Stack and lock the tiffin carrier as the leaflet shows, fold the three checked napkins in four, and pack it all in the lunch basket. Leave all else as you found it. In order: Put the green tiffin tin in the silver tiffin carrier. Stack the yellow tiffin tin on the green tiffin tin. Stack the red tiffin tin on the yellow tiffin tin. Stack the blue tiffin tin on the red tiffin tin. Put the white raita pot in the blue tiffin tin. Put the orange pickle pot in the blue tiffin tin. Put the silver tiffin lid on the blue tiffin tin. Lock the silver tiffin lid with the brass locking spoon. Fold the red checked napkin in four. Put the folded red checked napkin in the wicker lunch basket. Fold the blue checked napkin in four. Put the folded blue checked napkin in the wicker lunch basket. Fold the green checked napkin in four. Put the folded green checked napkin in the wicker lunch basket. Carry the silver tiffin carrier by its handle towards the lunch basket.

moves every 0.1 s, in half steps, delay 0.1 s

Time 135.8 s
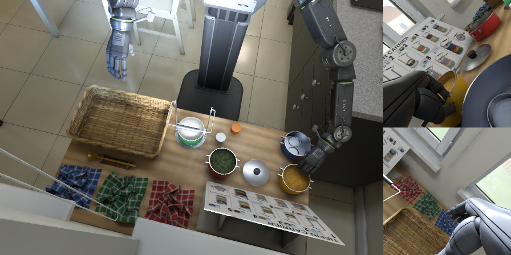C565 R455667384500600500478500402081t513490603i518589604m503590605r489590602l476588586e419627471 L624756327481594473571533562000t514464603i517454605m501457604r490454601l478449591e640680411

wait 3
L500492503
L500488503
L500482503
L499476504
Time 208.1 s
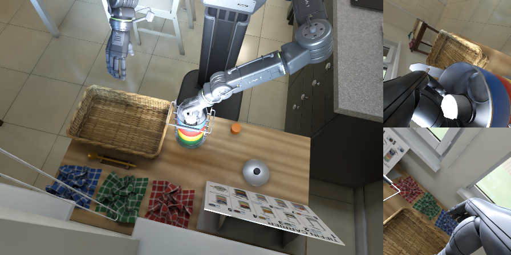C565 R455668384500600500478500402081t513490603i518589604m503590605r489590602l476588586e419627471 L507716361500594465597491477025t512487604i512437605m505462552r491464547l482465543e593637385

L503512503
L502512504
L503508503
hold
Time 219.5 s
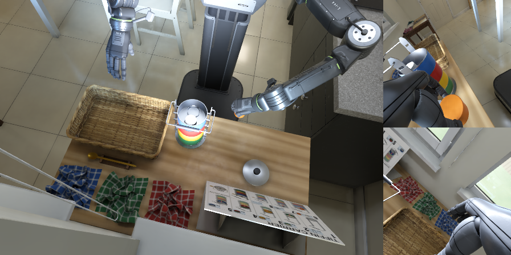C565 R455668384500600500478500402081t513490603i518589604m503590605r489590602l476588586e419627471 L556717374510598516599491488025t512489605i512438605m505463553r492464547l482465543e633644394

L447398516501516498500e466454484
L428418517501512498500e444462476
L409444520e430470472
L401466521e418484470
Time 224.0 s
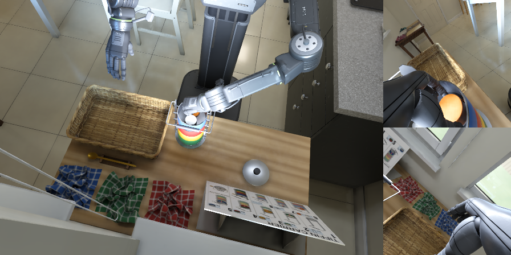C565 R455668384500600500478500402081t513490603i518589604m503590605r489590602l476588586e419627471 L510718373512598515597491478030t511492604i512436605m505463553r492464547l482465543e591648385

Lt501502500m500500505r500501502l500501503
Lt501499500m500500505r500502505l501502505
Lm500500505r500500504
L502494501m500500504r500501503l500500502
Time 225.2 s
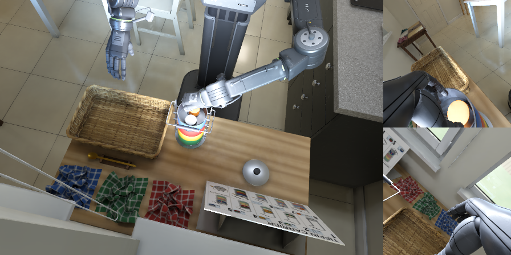C565 R455668384500600500478500402081t513490603i518589604m503590605r489590602l476588586e419627471 L510709373512598515597491478033t512492604i512430605m505463562r492466555l482467550e593643385

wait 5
L503498503
hold
hold
L509488511
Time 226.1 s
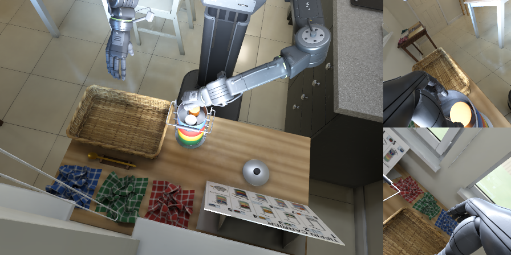C565 R455668384500600500478500402081t513490603i518589604m503590605r489590602l476588586e419627471 L510707373512598515597491478033t512492604i512430605m505463562r492466555l482467550e593641385

L514476520
L524460533
L533452541500498500500
L549458531497490500500
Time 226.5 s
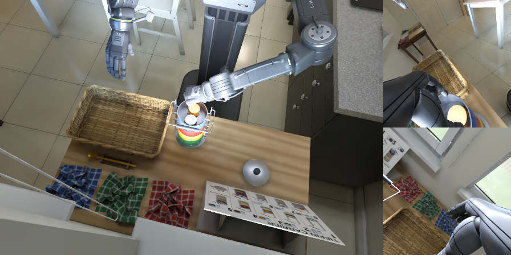C565 R455668384500600500478500402081t513490603i518589604m503590605r489590602l476588586e419627471 L512703376512598515597491478033t512492604i512430605m505463562r492466555l482467550e596638385

L565470516493480502500e575456511
L579486496492470504500e584460516
L587498484490466505500e587464521
L592504478490464505500
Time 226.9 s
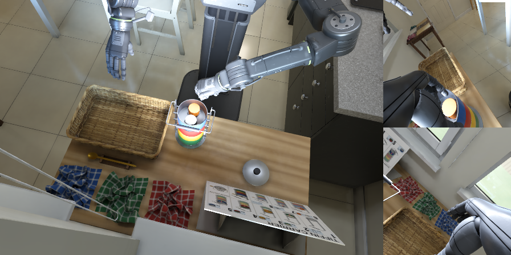C565 R455668384500600500478500402081t513490603i518589604m503590605r489590602l476588586e419627471 L523698378509599512599492491033t512492604i512430605m505463562r492466555l482467550e608630386

L592506478489464504500
L589506478489462504500
L587508477489464504500e579500533
L583512473489464504500e579522533
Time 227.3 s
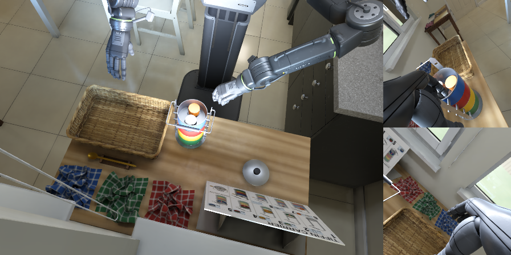C565 R455667384500600500478500402081t513490603i518589604m503590605r489590602l476588586e419628471 L539700374504600507599495514033t512492604i512430605m505463562r492466555l482467550e624625392

L580520468489464504500e572528532
L576530460492466504500e564534530
L574540450493468502500t500498500i500501500e552546525
L570552436494472500500t500499500
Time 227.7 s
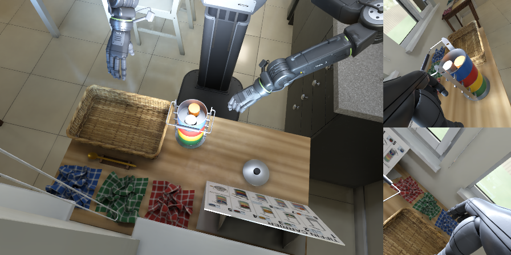C565 R455667384500600500478500402081t513490603i518589604m503590605r489590602l476588586e419628471 L552704367500600501594499535033t512492604i512430605m505463562r492466555l482467550e637629398

L565564426497476500500t500499500
L557574417498478499500
L551578415498480499500t500498500i500501500
L547580414498480499500t500499500
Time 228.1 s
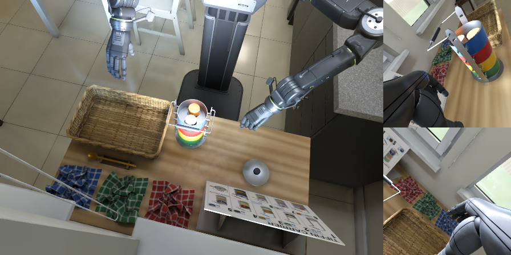C565 R455667384500600500478500402081t513490603i518589604m503590605r489590602l476588586e419628471 L563715354500600501588500548032t512491604i512430605m505463562r492466555l482467550e641637399

L545580412498480499500
L545580412497480500500
L545580412497480500500
L544582414497480500500
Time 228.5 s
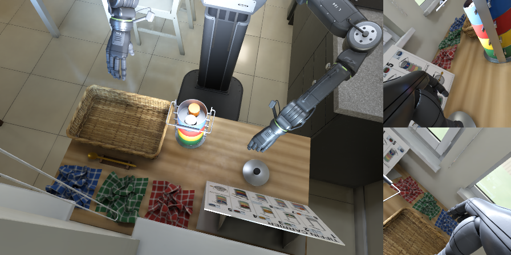C565 R455667384500600500478500402081t513490603i518589604m503590605r489590602l476588586e419628471 L571729339500600501581499558030t512490604i512431605m505463562r492466555l482467550e637646397

L540582419497480500500
L532580438497484500500
L522572458
L511558478
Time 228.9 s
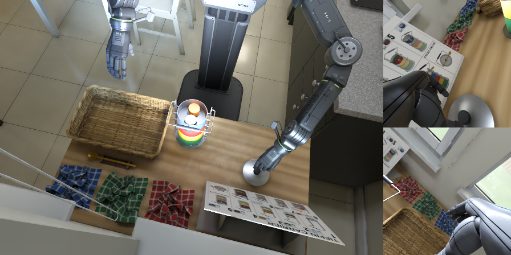C565 R455667384500600500478500402081t513490603i518589604m503590605r489590602l476588586e419628471 L578745325500600501574499567030t512490604i512431605m505463562r492466555l482467550e628663395

L506542490
L501524496
hold
hold
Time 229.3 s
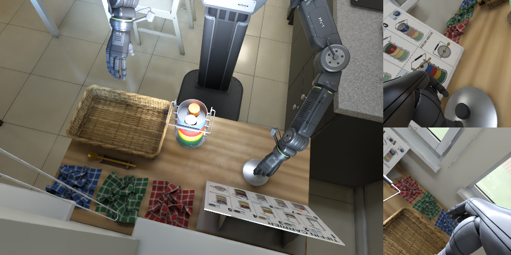C565 R455667384500600500478500402081t513490603i518589604m503590605r489590602l476588586e419628471 L579751323500600500574500567030t512490604i512431605m505463562r492466555l482467550e625668395

hold
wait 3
L497498503
hold
hold
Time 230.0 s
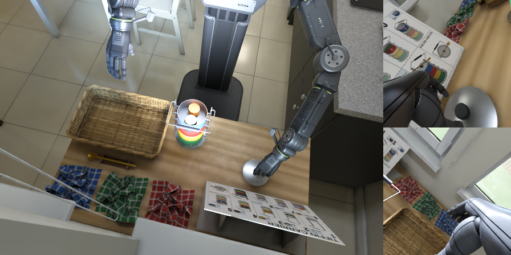C565 R455667384500600500478500402081t513490603i518589604m503590605r489590602l476588586e419628471 L579751323500600500574500567030t512490604i512431605m505463562r492466555l482467550e624669395

hold
L500504503
L500510503
L500518503
L500524503
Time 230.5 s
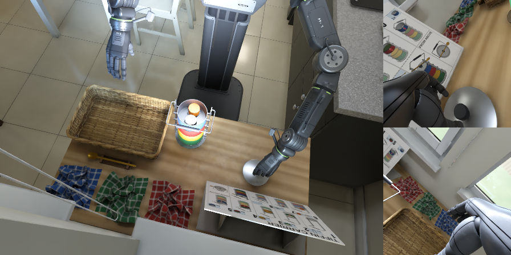C565 R455667384500600500478500402081t513490603i518589604m503590605r489590602l476588586e419628471 L579752323500600500574500567030t512490604i512431605m505463562r492466555l482467550e624669395

L500530503
L500530503
L499526504
L502520504
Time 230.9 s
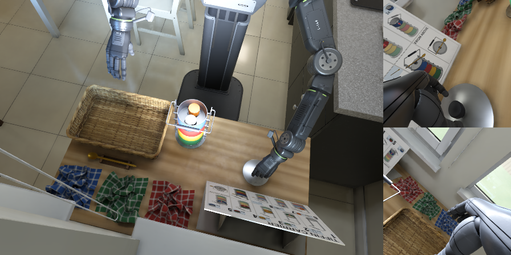C565 R455667384500600500478500402081t513490603i518589604m503590605r489590602l476588586e419628471 L579757323500600500574500567030t512490604i512431605m505463562r492466555l482467550e620675396

L502512504
L500504503
hold
Lt500497500i500503500
